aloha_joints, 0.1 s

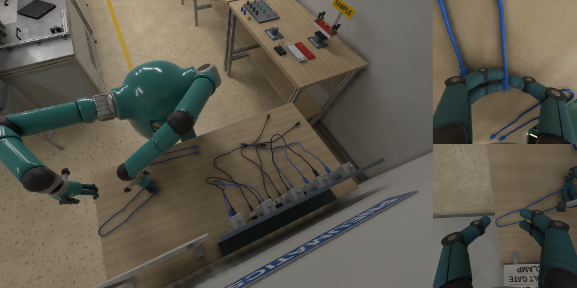R joints -16 104 46 116 108 -94 -58, 345 -421 176, 1 0 -100, 0 100 0, 50, tips 0 -34 146, 12 33 147, -12 33 147. L joints 134 -7 -110 70 130 -64 106, 318 -200 2, -5 13 -99, -94 -33 0, 6, tips 0 14 129, 12 -10 130, -12 -10 130. Torso joints 446. Base. Camera 708 -23 974, -42 20 -88, 40 92 2
[2.341, -0.122, -1.913, 1.214, 2.263, -1.113, 1.850, 0.05, 0.000, 0.014, 0.129, 0.012, -0.010, 0.130, -0.012, -0.010, 0.130, -0.279, 1.823, 0.800, 2.021, 1.880, -1.648, -1.017, 0.39, 0.000, -0.034, 0.146, 0.012, 0.033, 0.147, -0.012, 0.033, 0.147, 0.446, 0.000, 0.000, 0.000]

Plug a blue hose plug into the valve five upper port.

[2.364, -0.100, -1.890, 1.229, 2.269, -1.134, 1.852, 0.00, 0.000, 0.000, 0.120, 0.012, 0.001, 0.124, -0.012, 0.002, 0.124, -0.279, 1.823, 0.800, 2.022, 1.880, -1.648, -1.017, 0.40, 0.000, -0.034, 0.146, 0.012, 0.033, 0.147, -0.012, 0.033, 0.147, 0.446, 0.000, 0.000, 0.000]
